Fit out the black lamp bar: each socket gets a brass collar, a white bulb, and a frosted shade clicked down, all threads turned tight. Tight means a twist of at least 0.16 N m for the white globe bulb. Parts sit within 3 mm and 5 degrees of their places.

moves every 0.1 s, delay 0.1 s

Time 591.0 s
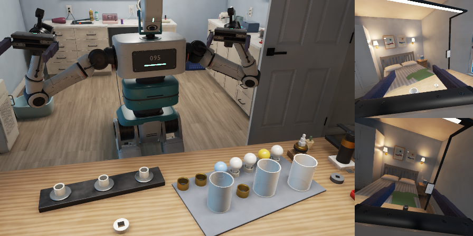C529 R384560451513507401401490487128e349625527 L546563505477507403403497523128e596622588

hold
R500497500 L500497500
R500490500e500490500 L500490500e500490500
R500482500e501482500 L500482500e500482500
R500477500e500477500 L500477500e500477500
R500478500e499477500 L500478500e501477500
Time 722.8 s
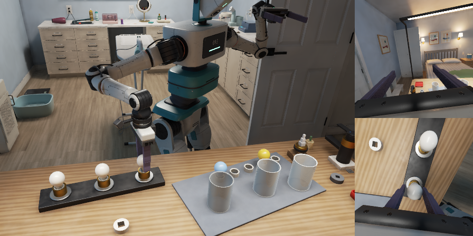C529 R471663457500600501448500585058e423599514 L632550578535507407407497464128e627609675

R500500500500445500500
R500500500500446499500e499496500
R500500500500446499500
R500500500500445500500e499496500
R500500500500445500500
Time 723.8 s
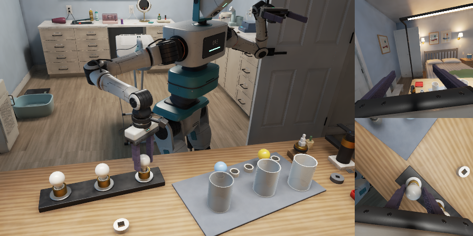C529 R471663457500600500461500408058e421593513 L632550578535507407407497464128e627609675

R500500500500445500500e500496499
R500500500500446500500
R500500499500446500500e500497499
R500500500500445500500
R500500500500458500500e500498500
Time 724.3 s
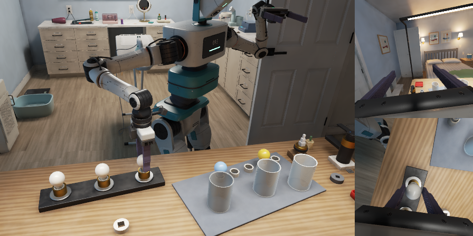C529 R471663457500600499551500414058e421591513 L632550578535507407407497464128e627609675

R500500500501480500500
hold
hold
R500500500500500500486
hold
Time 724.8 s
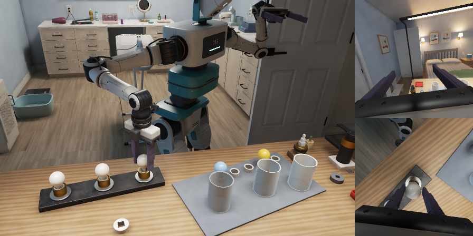C529 R471663457500600500580500440058e421590513 L632550578535507407407497464128e627609675

hold
hold
hold
hold
R501500499499513500500
R501500499499535500500e500504501
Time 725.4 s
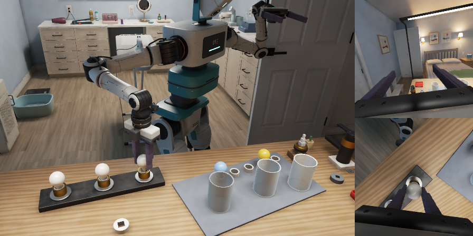C529 R471663457500600500580501440048e421590513 L632550578535507407407497464128e627609675

R502500499499550500500
R502500499499555500500e501506500
R502500499499555499500
R502500498499555499500e501505500
R502500498499556500500
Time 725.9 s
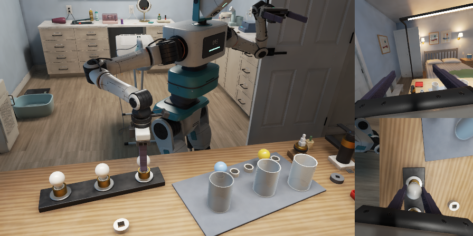C529 R471664458499600500507500400048e421592513 L632550578535507407407497464128e627609675

R502500498499556500500e501505500
R502500497499555499500
R502500497499555499500e501506501
R502500497499556500500
R501500497499556500500e501507501
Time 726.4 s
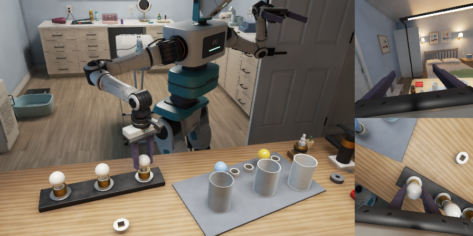C529 R471664458500600501417500444048e422594513 L632550578535507407407497464128e627609675

R501500497499556500500
R501500496499556501500e501507500
R500500496499555501500e502508500
R500500497499555501500e502507500
R499500497499556501500
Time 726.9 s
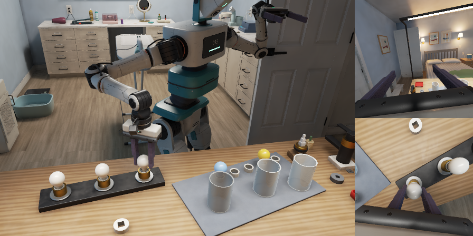C529 R472664458501600501410500543048e422598514 L632550578535507407407497464128e627609675

R499500497499556501500e502507500
R499500497500556501500
R499500498500556501500e503508499
R499500498500556501500
R499500498500556500500e502507500
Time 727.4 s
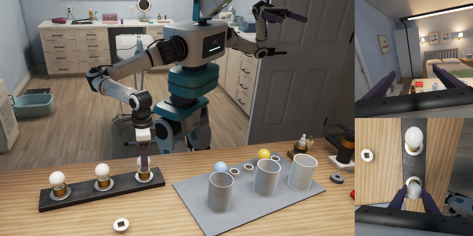C529 R472664458501600500492500600048e423602515 L632550578535507407407497464128e627609675

R499500499500543500500
R499500499500521500500
hold
hold
R499499499500500500510
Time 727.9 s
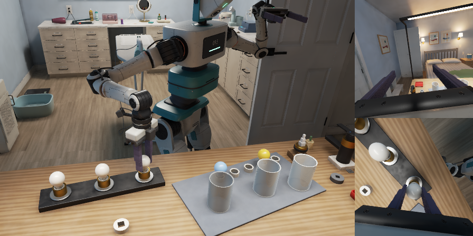C529 R472664457500600500550500586048e423603515 L632550578535507407407497464128e627609675

hold
hold
hold
R500500500501496500500
R500500500500477500500e500499500
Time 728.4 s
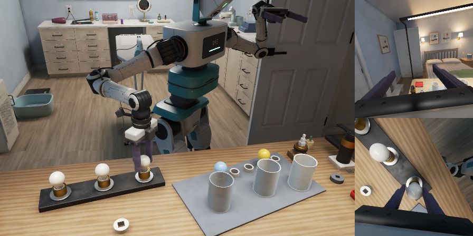C529 R471664457501600500550500587058e423603515 L632550578535507407407497464128e627609675

R500500500500456500500
R500501501500447500500e498494500
R500500500500446500500
R500500500500445500500e499494499
R500500500500445500500
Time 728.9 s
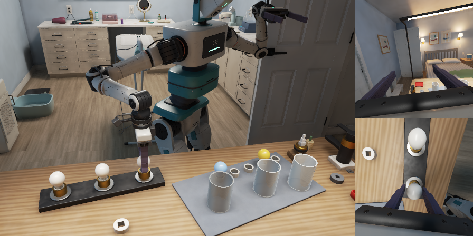C529 R472664457500600500467500594058e423600514 L632550578535507407407497464128e627609675

R500500500500446500500e498494500
R500500500500446500500
R500500500500445500500e499494499
R500500500500445500500e499497500
R500500500500445499500
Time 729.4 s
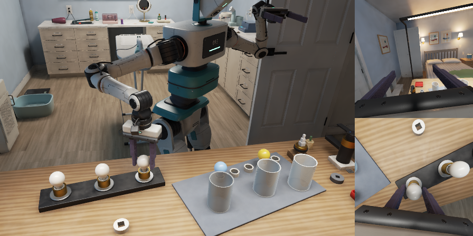C529 R471664457500600500402499519058e422596513 L632550578535507407407497464128e627609675

R500500500500445500500e499495500
R500500500500446500500
R500500500500446500500e499496500
R500500500500445500500
R500500500500445500500e499496500
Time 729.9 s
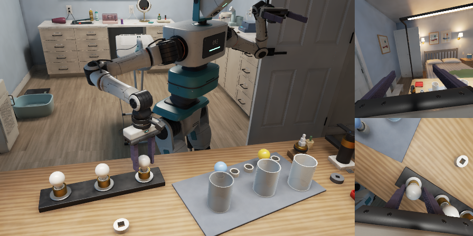C529 R471664457499600500434500425058e422594513 L632550578535507407407497464128e627609675

R500500500500445500500
R500500500500446500500e500498500
R500500500500446500500
R500500500500445500500e500498500
R500500500501445500500
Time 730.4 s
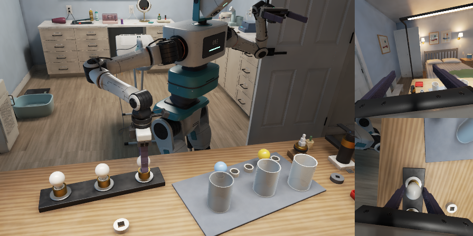C529 R471664457500600499532499405058e421591513 L632550578535507407407497464128e627609675

R500500500501449500500e499497500
R500500500500469500500
R500500500500489500500
R500500500
R500500500500500500485
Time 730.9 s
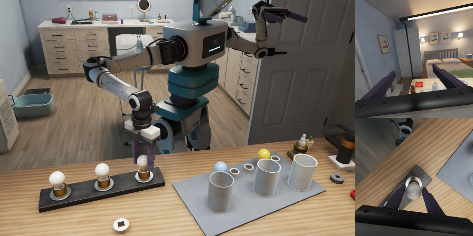C529 R471664457500600500580500440058e421590513 L632550578535507407407497464128e627609675

hold
hold
hold
R501500499500504500500
R501500500500524500500
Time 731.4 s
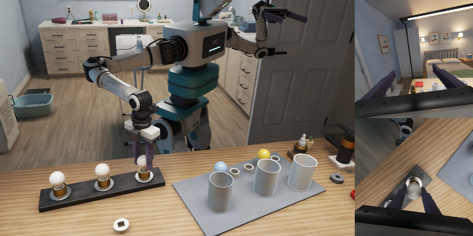C529 R471664457500600500580500440048e421590513 L632550578535507407407497464128e627609675

R501500500500544500500e500505501
R501500499500553500500
R501500499500555500500e500506501
R501500499500555500500
R501500499499555500500e501504500
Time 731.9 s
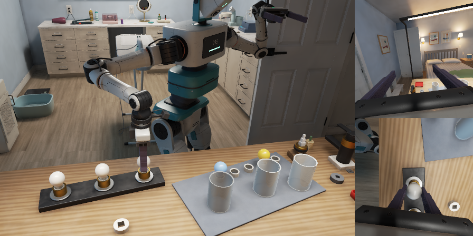C529 R471664458500600500506500400048e421592513 L632550578535507407407497464128e627609675

R501500499499555500500
R501500498499555500500e501505500
R501500498499555500500
R501500498499555500500e501507501
R501500498499555500500
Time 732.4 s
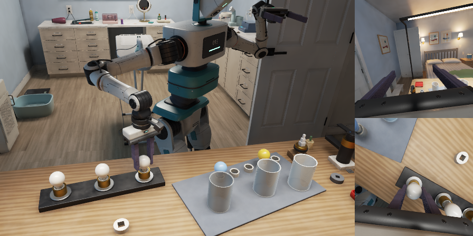C529 R471664458500600501417500444048e421594513 L632550578535507407407497464128e627609675

R501500498499555500500e501507501
R500500498499555500500
R500500497500555501500e501506500
R500500498500555501500
R500500498499555501500e502507500
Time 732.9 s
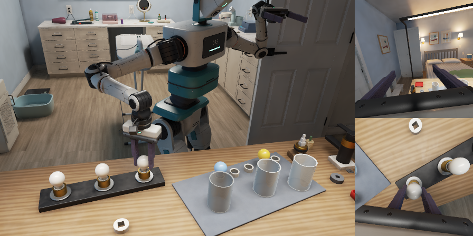C529 R472664458500600501410500544048e422597514 L632550578535507407407497464128e627609675

R500500498500555501500
R499500498500556500500e502507500
R499500498500556500500e503509500
R499500498500555501500
R499500499500555500500e503508500
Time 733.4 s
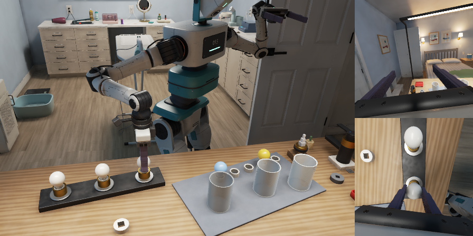C529 R472665458501600500493500600048e423601515 L632550578535507407407497464128e627609675

R499500499500551500500
R499499499500532500500
hold
R499499499500502500500
hold
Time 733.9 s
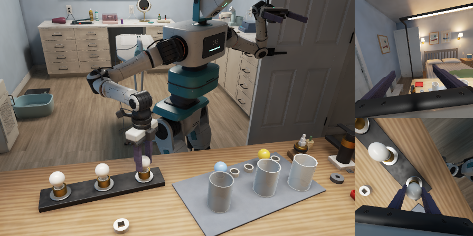C529 R472665457500600500550500587048e423603515 L632550578535507407407497464128e627609675

R499499499500500500510
hold
hold
hold
R500500500501496500500e501503499
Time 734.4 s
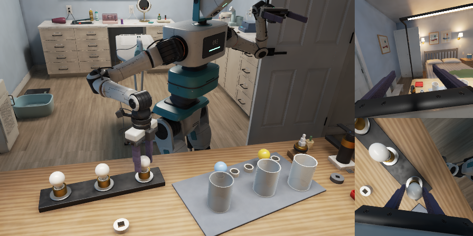C529 R471664457500600500551500586058e423603515 L632550578535507407407497464128e627609675

R500500500500477500500e500500500
R500501500500456500500
R500500501500447500500e498492499
R500500500500446500500
R500500500500445500500e499494499
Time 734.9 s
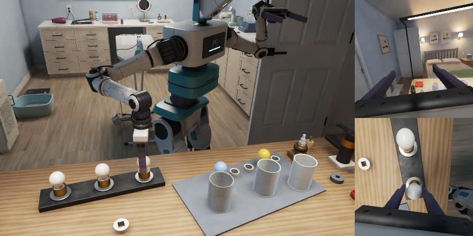C529 R472665457500600500477500597058e423600514 L632550578535507407407497464128e627609675

R500500500500445500500
R500500500500446500500e499495499
R500500500500445500500
R500500500500445500500e499494499
R500500500500446500500
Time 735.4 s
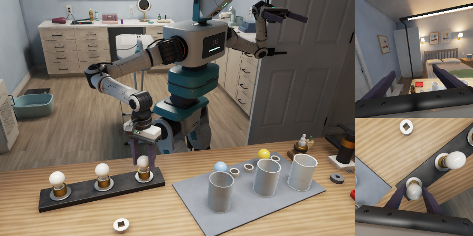C529 R471664457500600501408500538058e422597513 L632550578535507407407497464128e627609675

R500500500500446499500e499496500
R500500500500445500500
R500500500500445500500e499496500
R500500500500445500500
R500500500500446500500e499498501
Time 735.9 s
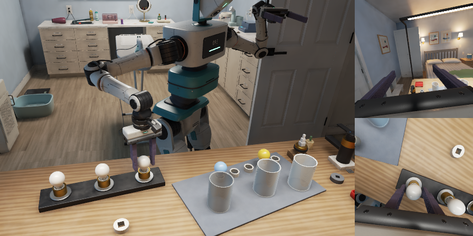C529 R472665457500600500420500440058e422594513 L632550578535507407407497464128e627609675

R500500500500445500500
R500500500500445500500e499495500
R500500500500446500500e499498501
R500500500500446500500
R500500500501445500500e500497499
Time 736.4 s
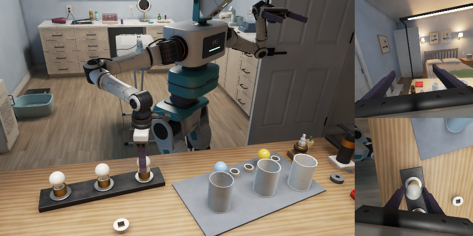C529 R471665457500600499512499401058e421592513 L632550578535507407407497464128e627609675

R500500500501445500500
R500500500500449500500e500496499
R500500500500469500500
R500500500500489500500
hold
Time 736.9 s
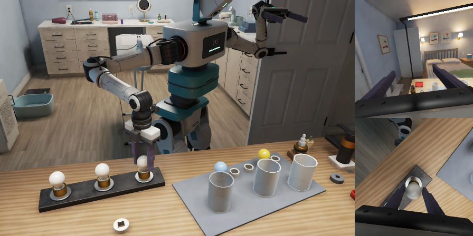C529 R472665457500600500580500440058e421590513 L632550578535507407407497464128e627609675

R500500500500500500484
hold
hold
hold
hold
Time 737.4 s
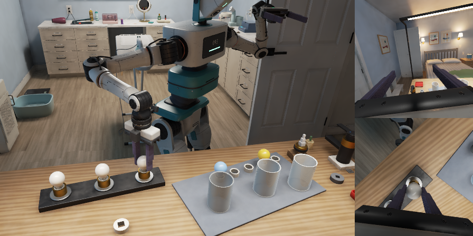C529 R471665457500600500580500440049e421590513 L632550578535507407407497464128e627609675

hold
R501500500500504500500
R501500500500524500500
R501500500500544500500e500505501
R501500499500553500500
R501500499500555500500e500505501
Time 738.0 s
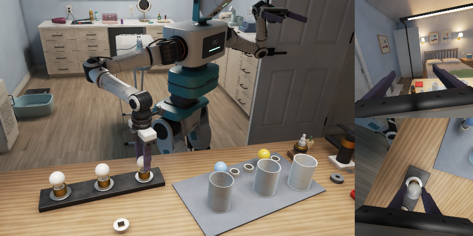C529 R471665457500600500546500411049e421590513 L632550578535507407407497464128e627609675

R501500499499555500500
R501500499499555500500e501504500
R501500499500555500500e501507500
R501500498499555500500
R501500498499555500500e501504500
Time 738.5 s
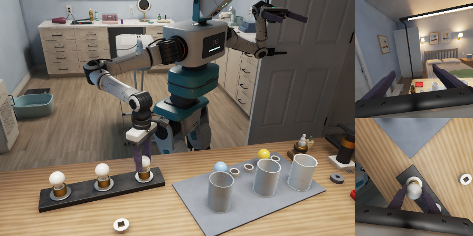C529 R471665458500600501447500415049e421593513 L632550578535507407407497464128e627609675

R501500498499555500500e501507501
R501500498499555500500
R501500498499555500500e501506501
R500500498499556500500
R500500498499556501500e502507500
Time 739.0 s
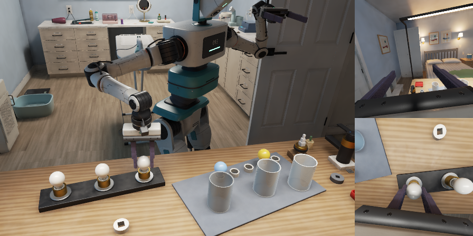C529 R471665458500600501400500504049e422596514 L632550578535507407407497464128e627609675

R500500498500555501500
R500500498500555501500e502507499
R500500498500555501500
R499500498500555501500e502507500
R499500498500555501500
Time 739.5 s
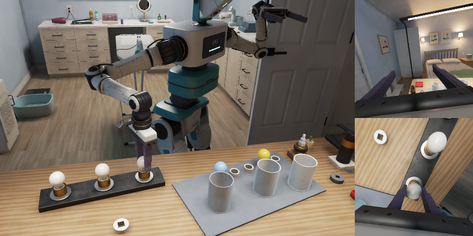C529 R472665458501600500453500588049e422599514 L632550578535507407407497464128e627609675

R499500498500556500500e503509500
R499500499500556500500
R500499499500553500500e503508500
R500500499500535500500
R500500499500514500500
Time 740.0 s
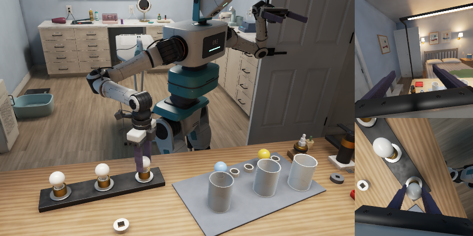C529 R472665457500600500545500589049e423603515 L632550578535507407407497464128e627609675

hold
hold
R499500499500502500516
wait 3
R500500500
hold
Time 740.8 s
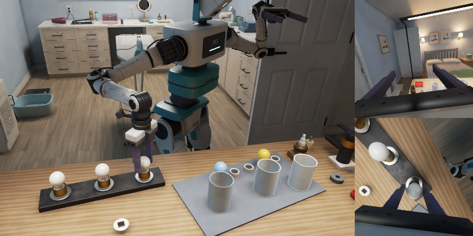C529 R471665457500600500550500587064e423603515 L632550578535507407407497464128e627609675

hold
hold
R500500500500481500500e499498500
R500500500500461500500
R500500500500454500500e498494499
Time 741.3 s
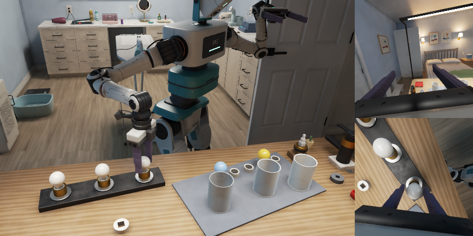C529 R472665457500600500532500595064e423603515 L632550578535507407407497464128e627609675

R500500500500454500500
R500500500500454500500e499495499
R500500500500454500500
R499500500500454500500e499496500
R499500500500454500500
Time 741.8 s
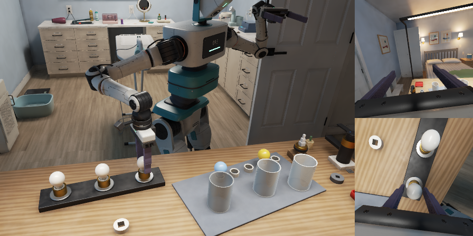C529 R472665457500600500447500585064e422599514 L632550578535507407407497464128e627609676

R500500500500454500500e499494499
R500498500500458500500
R500486500500474500500e499497500
R501472499499490500500
R501464497494496501500
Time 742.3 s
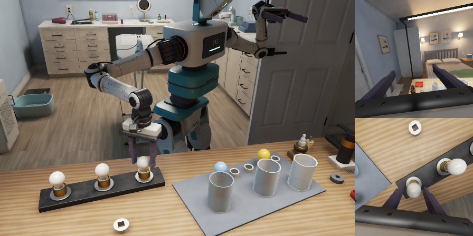C529 R471661457500600500406500533064e422596513 L632550578535507407407497464128e627609675

R502463494489495502540e498501505
R508464487486493502540e500503501
R517466479485491502540e504498491
R528471473485490502540e509492480
R537477469487489502540e514490472
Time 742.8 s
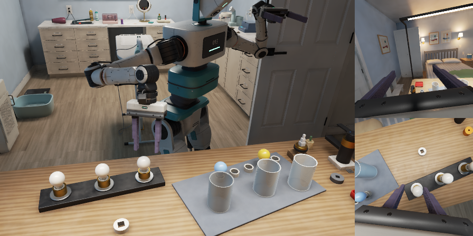C529 R477641450498597477402503520069e422596513 L632550578535507407407497464128e627609676

R543483468490488501525e519486467
R548488469493487500500e523483465
R550493473495487501500e525483466
R551496476497488500500
R552498479499488500500
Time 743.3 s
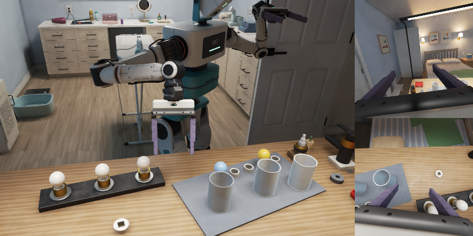C529 R502634434503593463400502496106e433588495 L632550578535507407407497464128e627609675

R553501482500487500500
R554504485499487500500
R553508487498488500500
R548518491496488500500
R539528495495489499500
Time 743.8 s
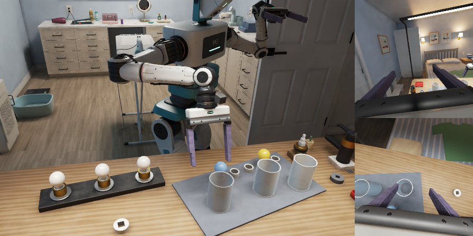C529 R532636425511592463404500473106e453578480 L632550578535507407407497464128e627609676

R522529498496492498500
R508524500497495498500
R501513500
R499504500
hold
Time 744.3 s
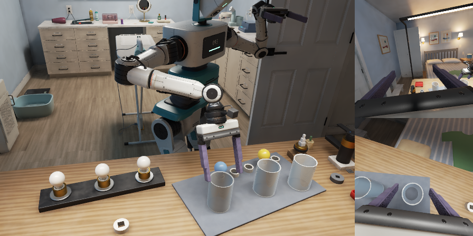C529 R540647424517590459407500462106e459578477 L632550578535507407407497464128e627609676

hold
hold
hold
R500512501
R500525501e504500499
R500534500
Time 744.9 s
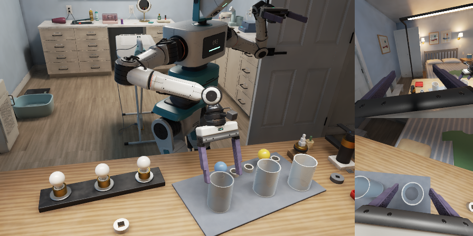C529 R540651424517590459407500463106e459579477 L632550578535507407407497464128e627609675

R501535500
R500531501
R500521500
R500510500500499500500
hold
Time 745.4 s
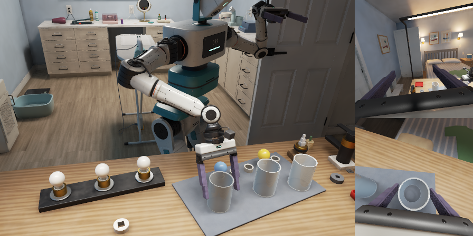C529 R540666424517590459407500462106e462580475 L632550578535507407407497464128e627609675

hold
R500500500500500500464
hold
hold
hold
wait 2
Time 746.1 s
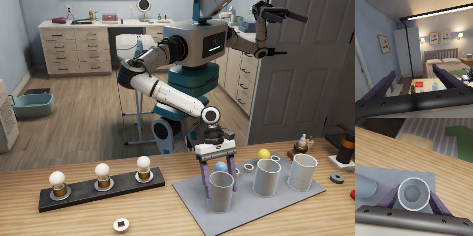C529 R540666424517590459408500462080e462581475 L632550578535507407407497464128e627609675

hold
hold
R496489499500502500500
R489478498500503500500
R473475496500506500500
R457479494500510500500
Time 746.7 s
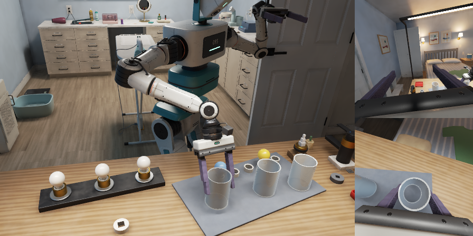C529 R537660424515590459406500465080e460580476 L632550578535507407407497464128e627609675

R450483494500511500500
R448485494500511500500
R448486495500511500500e469509523
R448487497500511501500e472512524
R448487498500511501500
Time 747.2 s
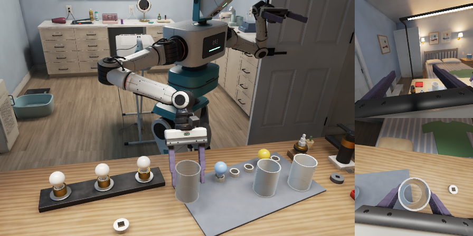C529 R509652421507590456401500485080e442582487 L632550578535507407407497465128e627609675

R448487499500511500500
R447488500500511500500
R447488500500511501500
R447488500500511501500e484510523
R448488501500511500500
